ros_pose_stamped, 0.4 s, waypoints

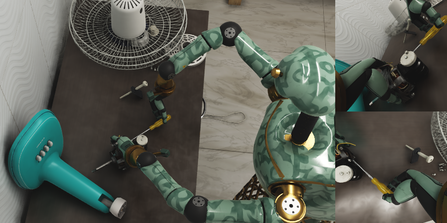R 427 -166 48, -32 60 -73, 54 -52 -66, 10, tips 13 26 105, 17 49 106, 3 49 105. L 531 -37 48, 14 -11 -99, -68 72 -17, 71, tips 3 1 103, 19 -84 106, 4 -81 105. Camera 373 714 1615, 2 -50 -86, -100 -9 3
right_pose: {position: {x: 0.4270, y: -0.1661, z: 0.0484}, orientation: {x: -0.872, y: -0.327, z: 0.047, w: 0.362}}
right_gripper: {position: 0.0105}
right_thumb: {thumb_x: 0.0126, thumb_y: 0.0260, thumb_z: 0.1047}
right_index: {index_x: 0.0165, index_y: 0.0490, index_z: 0.1056}
right_middle: {middle_x: 0.0027, middle_y: 0.0492, middle_z: 0.1053}
left_pose: {position: {x: 0.5313, y: -0.0366, z: 0.0485}, orientation: {x: -0.368, y: 0.926, z: -0.074, w: 0.043}}
left_gripper: {position: 0.0705}
left_thumb: {thumb_x: 0.0031, thumb_y: 0.0005, thumb_z: 0.1034}
left_index: {index_x: 0.0188, index_y: -0.0844, index_z: 0.1057}
left_middle: {middle_x: 0.0036, middle_y: -0.0809, middle_z: 0.1052}

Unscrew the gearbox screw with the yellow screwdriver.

right_pose: {position: {x: 0.4246, y: -0.1641, z: 0.0511}, orientation: {x: -0.922, y: -0.376, z: -0.073, w: 0.053}}
right_gripper: {position: 0.0005}
right_thumb: {thumb_x: 0.0157, thumb_y: 0.0434, thumb_z: 0.0985}
right_index: {index_x: 0.0167, index_y: 0.0355, index_z: 0.1007}
right_middle: {middle_x: 0.0029, middle_y: 0.0465, middle_z: 0.1042}
left_pose: {position: {x: 0.5308, y: -0.0374, z: 0.0441}, orientation: {x: -0.366, y: 0.927, z: -0.074, w: 0.039}}
left_gripper: {position: 0.0559}
left_thumb: {thumb_x: 0.0146, thumb_y: -0.0473, thumb_z: 0.0936}
left_index: {index_x: 0.0170, index_y: -0.0536, index_z: 0.1075}
left_middle: {middle_x: 0.0035, middle_y: -0.0637, middle_z: 0.1038}
